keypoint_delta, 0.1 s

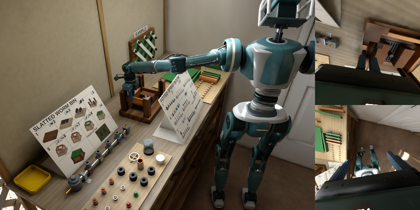R 730 503 1550, 0 100 0, 100 0 -7, 110. L -165 843 1213, 1 100 -1, 43 0 90, 11. Base. Camera 1835, -1 59 80, 100 1 0

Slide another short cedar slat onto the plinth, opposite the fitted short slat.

R500500500 L500537500495500490505500510 B500500500
